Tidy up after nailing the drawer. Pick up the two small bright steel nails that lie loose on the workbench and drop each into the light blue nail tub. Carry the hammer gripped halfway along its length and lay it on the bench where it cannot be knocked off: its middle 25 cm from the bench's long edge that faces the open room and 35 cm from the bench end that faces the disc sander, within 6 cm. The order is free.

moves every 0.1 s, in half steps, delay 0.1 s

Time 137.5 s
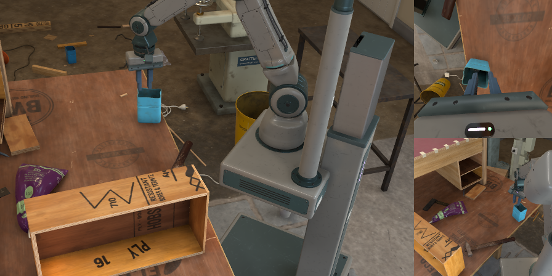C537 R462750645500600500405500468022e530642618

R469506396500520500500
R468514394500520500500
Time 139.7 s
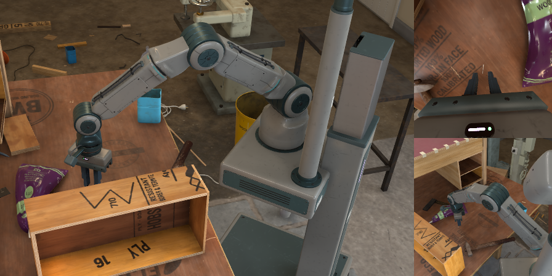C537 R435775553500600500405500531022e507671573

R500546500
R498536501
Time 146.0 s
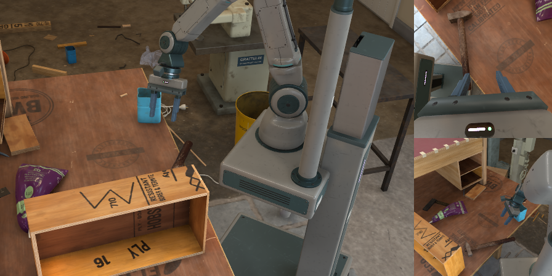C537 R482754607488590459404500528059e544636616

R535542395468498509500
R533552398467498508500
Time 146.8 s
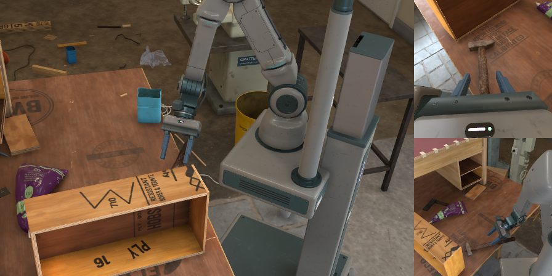C537 R491770579482571432403499525059e526644619

hold
R500512500
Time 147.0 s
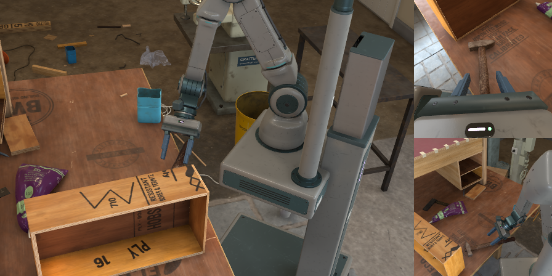C537 R491770579482571432403499525059e526644619

R503538501499498498500
R501554502
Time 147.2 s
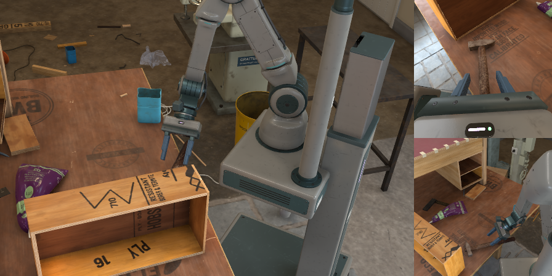C537 R491772579482571432403499525059e525645619

R500552500
R503540501498500501500
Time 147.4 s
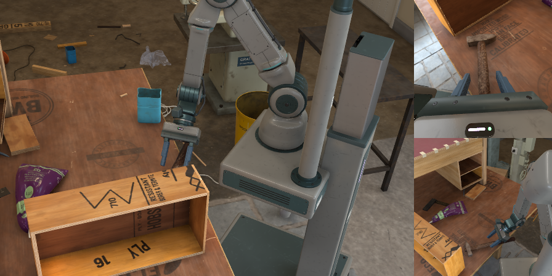C537 R491778579483571431403500524059e519649620

R503528501
R498518501
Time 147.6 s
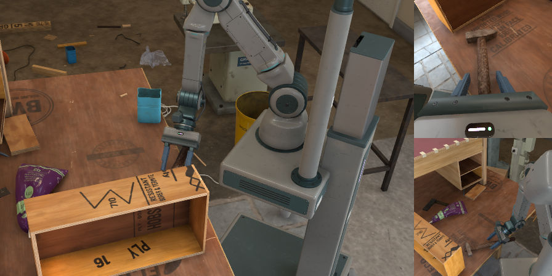C537 R491782579483570431403500524059e514653621

R500510500
R500504500
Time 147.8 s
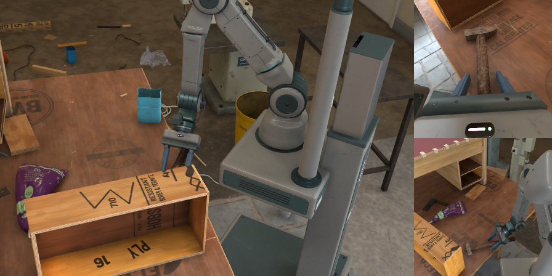C537 R491783579483570431403500524059e512655622

hold
R500500500500500500460
R500500500500500500460
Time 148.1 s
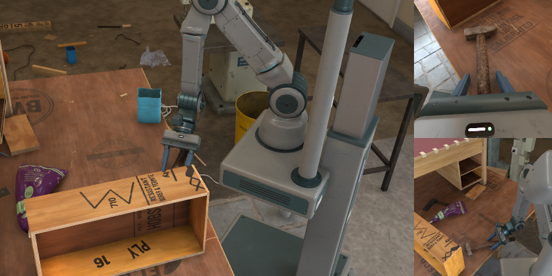C537 R491783579483570431403500524059e511655622

R500500500500500500460
R500500500500500500470
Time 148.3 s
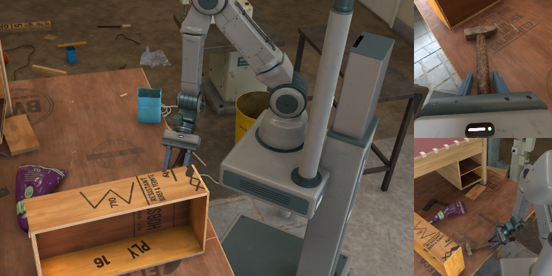C537 R491784579483570431403500524030e511656622

R500496500
R500482500
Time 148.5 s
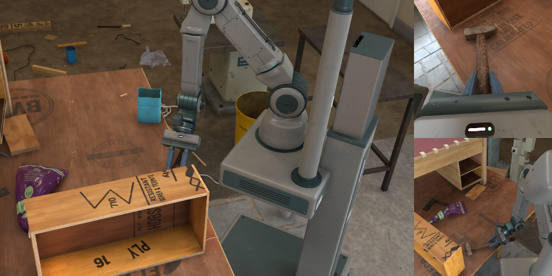C537 R491784579483570431403500524029e511656622

R500466500
R501452502500500500500
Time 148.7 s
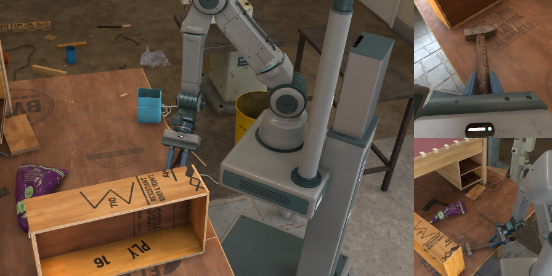C537 R491783579483570431403500524029e513654622

R501444502
R501440502
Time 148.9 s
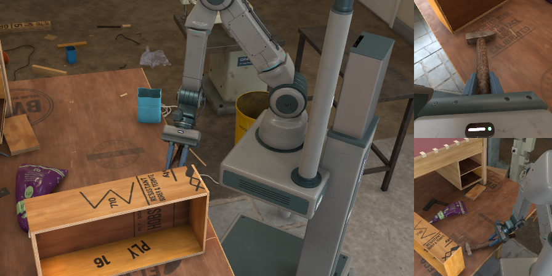C537 R491778579483571432403500524029e517650621

R499440498
R500460500
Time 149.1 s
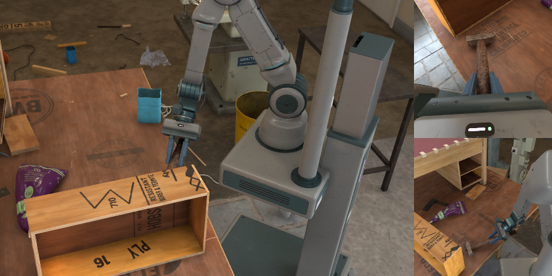C537 R491772579483572433403500524029e524645619

R498482501
hold
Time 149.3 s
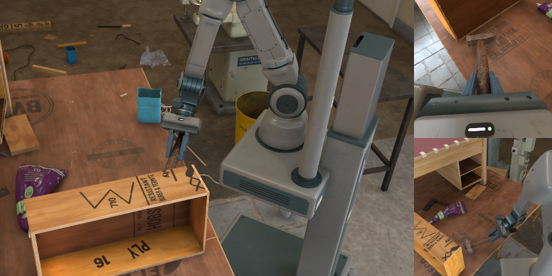C537 R491767579483572433403500524029e529643618

hold
R483484514494500502500
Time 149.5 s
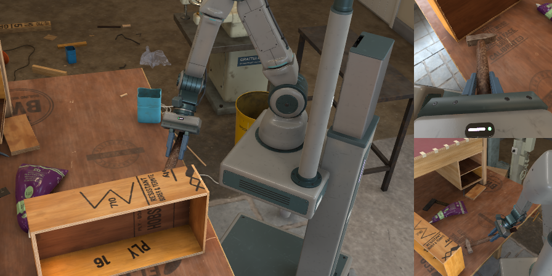C537 R491767579483572433403500524029e530642618

R462470530
R439456548
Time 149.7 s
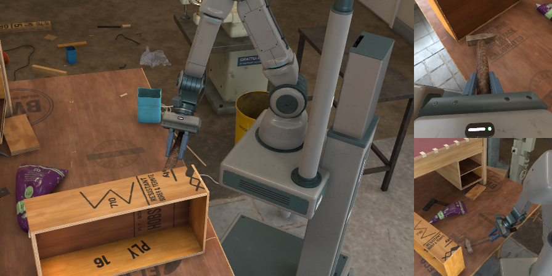C537 R490766580484572432403500524029e530642619

R426450559494502502500
R416450566
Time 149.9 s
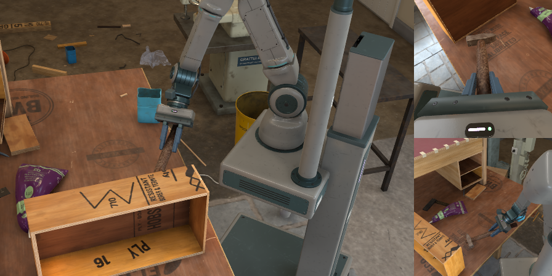C537 R484762585484571432403501524029e531642620

R412458571
R411468569
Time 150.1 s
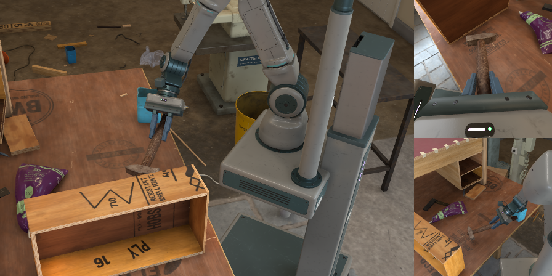C537 R476757592484571431403501524029e531642621

R410476570
R408488571495502503500
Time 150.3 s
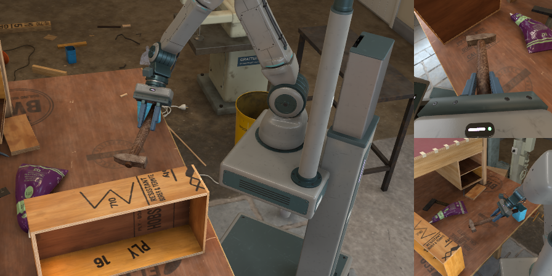C537 R467754599484571431403501524029e528644623

R409500573
R411512572e435554529
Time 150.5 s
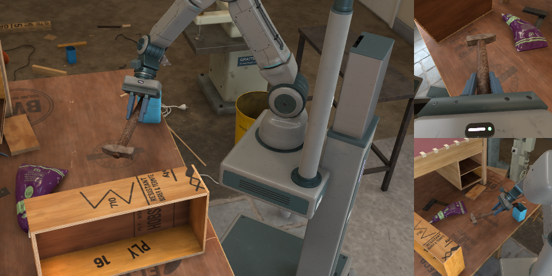C537 R457753606483570431403501524029e523648626

R411522569e432562528
R412532566e432572536
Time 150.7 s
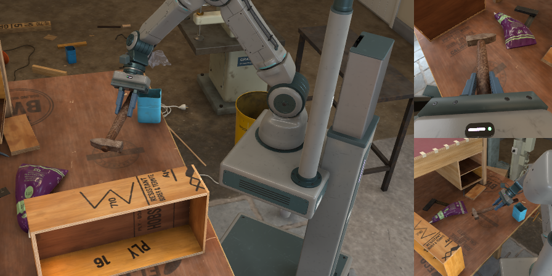C537 R450753612483570431403501524029e516653629

R414542565e437580542
R417548563
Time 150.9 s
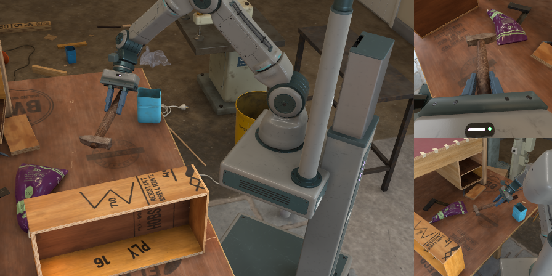C537 R438757621483570431403501524029e509660632

R422554560495502503500
R434564549
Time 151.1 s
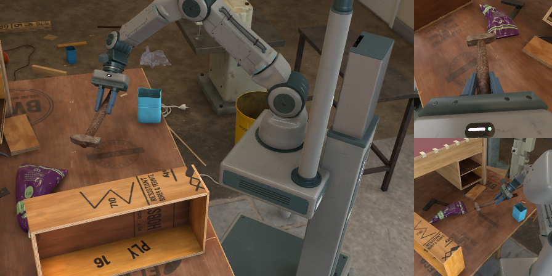C537 R429763628483570431403501524029e502670637

R452570537
R473562518
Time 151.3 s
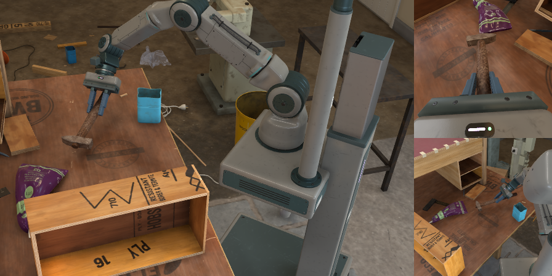C537 R422769634483570431403500525029e497680641

R489548505
R497536499
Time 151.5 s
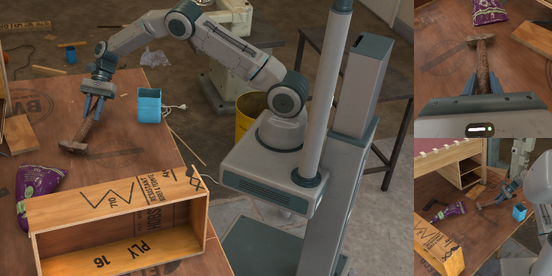C537 R419777636483570431403500525029e493687643

R500536500500500500500
R499522498
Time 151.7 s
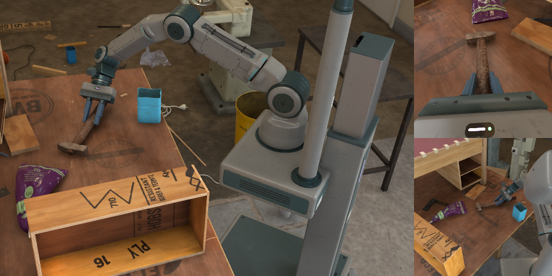C537 R418781636482568429403500525029e492691645

R501512497503500501521
hold
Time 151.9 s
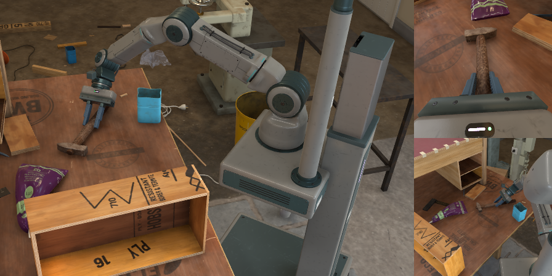C537 R418783636482568429403500525029e492692645

hold
hold
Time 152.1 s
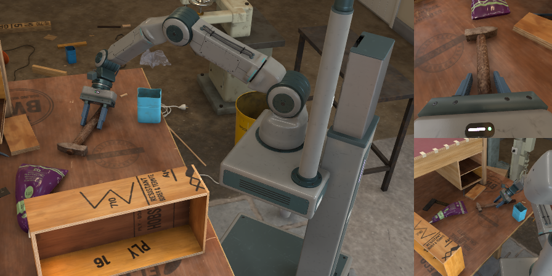C537 R419783636482569430403500524050e492692645

R496504498502500499500
hold
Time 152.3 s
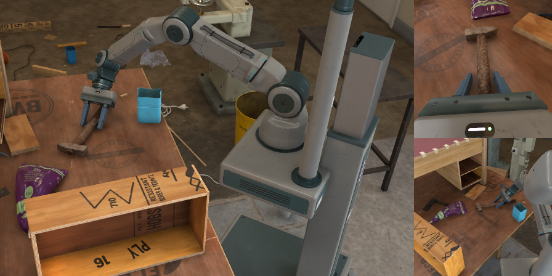C537 R419783636482569430403499525049e492692645

hold
hold
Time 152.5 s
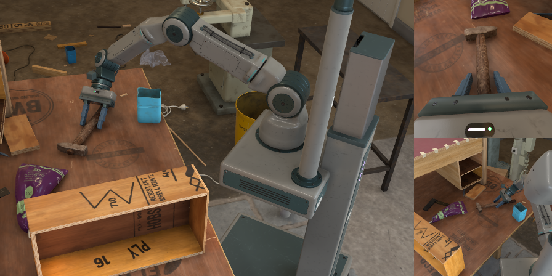C537 R418783636482569430403500525049e492692645

R499482498
R501454497500500500510
R506422501
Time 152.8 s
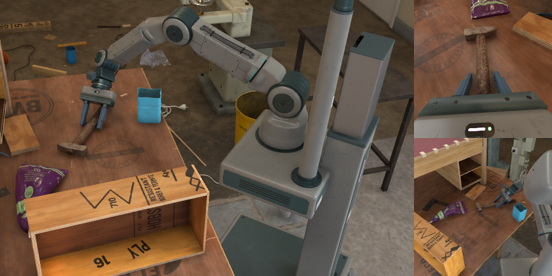C537 R418782636482569430403500525050e492691644

R513406506
R527402511
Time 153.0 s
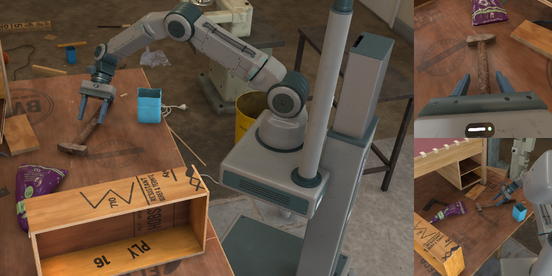C537 R419775636482569430403499524059e494686643

R538408513
R539426512
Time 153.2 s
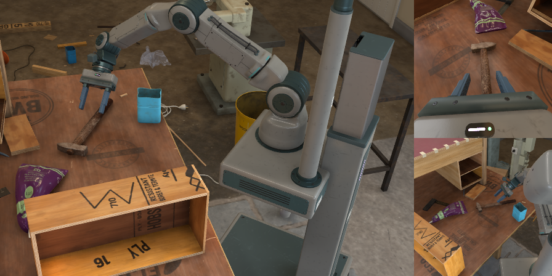C537 R421765637482569430403499525059e498679643

R533446509
R518472505
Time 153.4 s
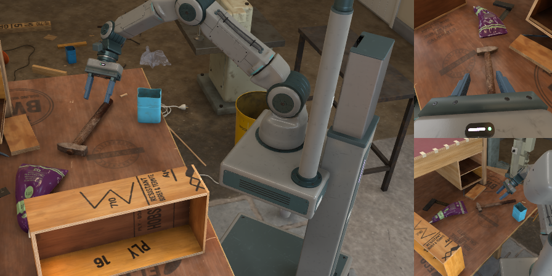C537 R425756638482569430403499525059e502672642

R507490503
hold
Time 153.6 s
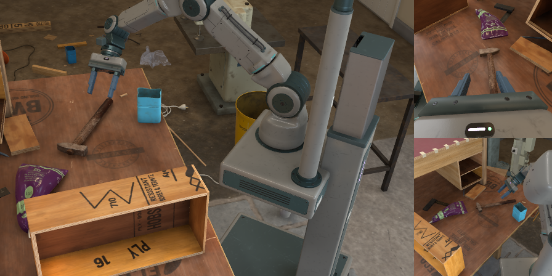C537 R428753639482569430403499525059e504669642

hold
hold
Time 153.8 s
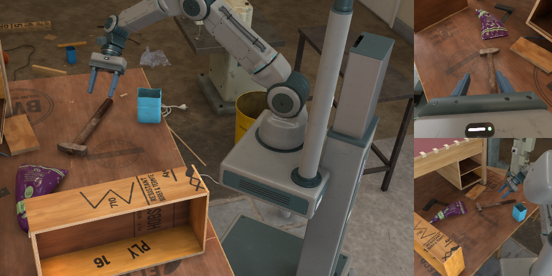C537 R428753639482569430403499525059e504669642

hold
hold
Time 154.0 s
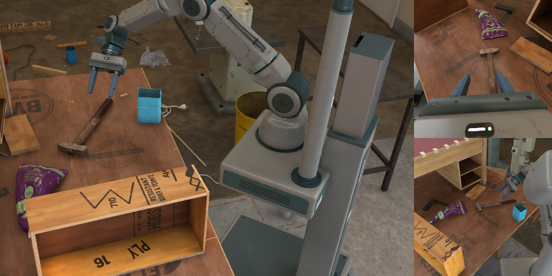C537 R428753639482569430403500525059e504669642

hold
hold
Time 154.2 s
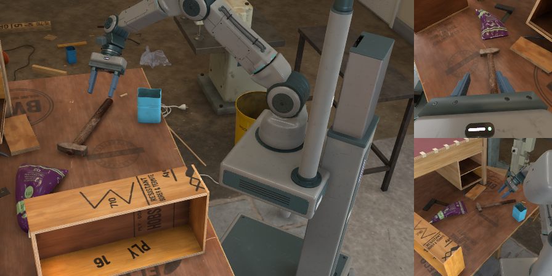C537 R428753639482569430403500525059e504669642

hold
hold
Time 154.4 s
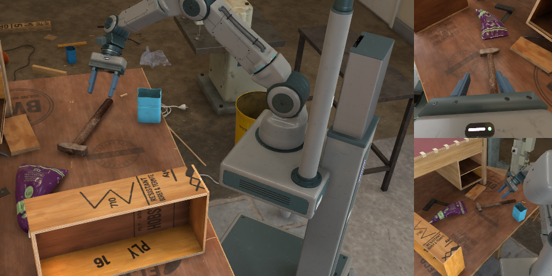C537 R428753639482569430403500525059e504669642

done
